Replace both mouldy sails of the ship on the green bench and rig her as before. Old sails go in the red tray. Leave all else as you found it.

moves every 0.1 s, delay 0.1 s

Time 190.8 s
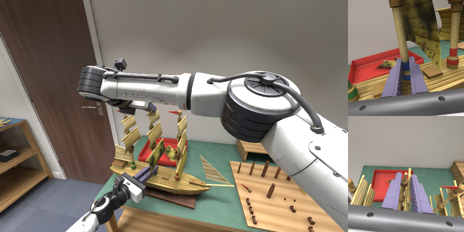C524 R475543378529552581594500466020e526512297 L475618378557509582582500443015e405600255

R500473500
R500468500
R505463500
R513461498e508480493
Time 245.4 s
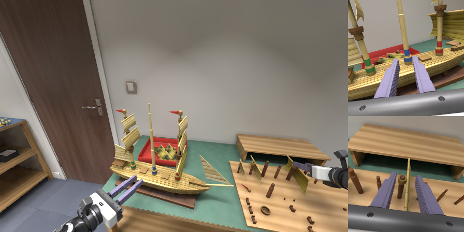C523 R654617376517550585598500480042e629547256 L459616357557509582582500443030e388598235

R500509510
R502508507500500500500
R502506508
R501506506
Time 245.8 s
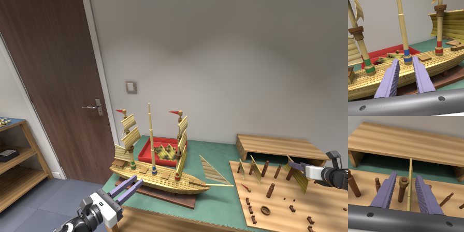C523 R654621380517550585598500480042e627551259 L459616356557509582582500443030e388598235

hold
R500500501
hold
hold
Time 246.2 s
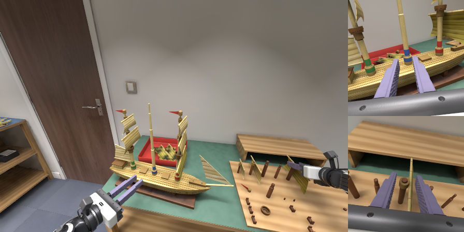C523 R655622382517550585598500480042e626552261 L459616357557509582582500443030e388598235

hold
R500499500500500500460
R500500500500500500460
R500500500500500500460
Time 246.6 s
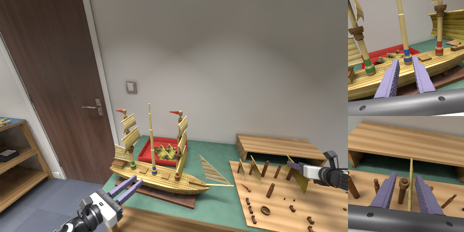C524 R655622382517550585598500480041e626552261 L459616356557509582582500443030e388598235

R500500500500500500470
R500498500
R500489500
R500480500
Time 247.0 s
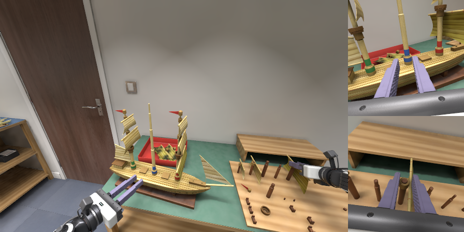C524 R655620382517550585598500480026e626550261 L459616356557509582582500443030e388598235

R499476500
R500477500
R500479500
R500479500
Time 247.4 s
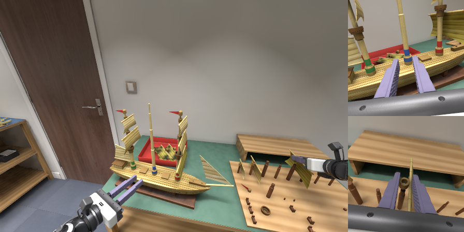C524 R654611382517550585598500480026e627543260 L459616356557509582582500443030e388598235

R501479500
R501481500
R500483500e503499491 Le500499500
R500482500
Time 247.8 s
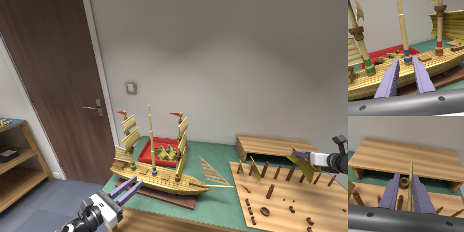C523 R655604382518549585598500480026e628537260 L459617357557508582582500443030e389599235

R497477499
R486463499
R478459498e507508480
R470461498e505509484
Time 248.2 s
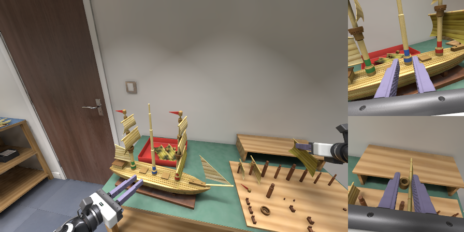C523 R650589382517550585598500480026e630538252 L459616357557509582582500443030e388598235

R462465497e503505489
R456467496500501500500e501500495
R453471496e500498501
R453473497e499495505
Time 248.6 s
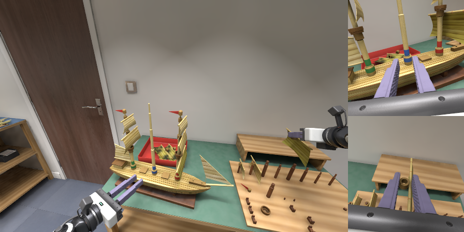C523 R634575380518550585598500479026e631539248 L459616357557509582582500443030e387598235

R453474497500500500500e498492510
R452473496500501500500e497491514
R452473496e495489517
R452473497500501500500
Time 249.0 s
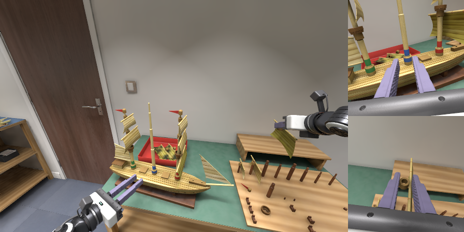C524 R610561379519550585598499478026e629535254 L459616356557509582582500443030e387598235

R453473497
R453473497500501499500
R452473497
R452474497500501500500
